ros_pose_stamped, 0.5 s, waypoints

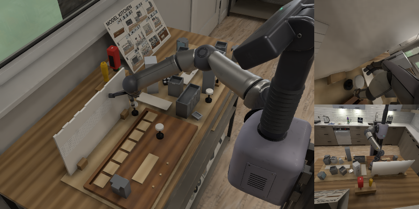R 627 -241 89, 0 -1 -100, 50 -87 0, 49, tips 13 8 104, 20 70 105, 6 70 105, -8 34 55. Base. Camera 48 546 993, 36 -62 -69, -88 -47 -4
pose: {position: {x: 0.6273, y: -0.2406, z: 0.0890}, orientation: {x: 0.966, y: 0.257, z: -0.002, w: 0.003}}
gripper: {position: 0.0491}
thumb: {thumb_x: 0.0129, thumb_y: 0.0084, thumb_z: 0.1045}
index: {index_x: 0.0201, index_y: 0.0700, index_z: 0.1054}
middle: {middle_x: 0.0056, middle_y: 0.0702, middle_z: 0.1051}
ring: {ring_x: -0.0084, ring_y: 0.0336, ring_z: 0.0552}
base: {forward: 0.0000, left: 0.0000, turn_left: 0.000}

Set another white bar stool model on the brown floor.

pose: {position: {x: 0.6279, y: -0.2405, z: 0.0752}, orientation: {x: 0.966, y: 0.257, z: -0.001, w: 0.003}}
gripper: {position: 0.0478}
thumb: {thumb_x: 0.0130, thumb_y: 0.0108, thumb_z: 0.1045}
index: {index_x: 0.0201, index_y: 0.0681, index_z: 0.1054}
middle: {middle_x: 0.0055, middle_y: 0.0683, middle_z: 0.1051}
ring: {ring_x: -0.0084, ring_y: 0.0336, ring_z: 0.0553}
base: {forward: -0.0001, left: 0.0001, turn_left: 0.000}
